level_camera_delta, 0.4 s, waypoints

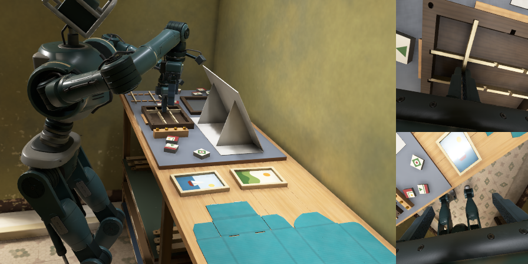R -48 414 1291, 0 100 0, -5 0 -100, 110. L -110 679 1891, 0 100 0, 30 0 -95, 5. Base. Camera 1590, 3 38 92, 100 -8 0

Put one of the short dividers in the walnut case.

L500508500500500500495 B500500500
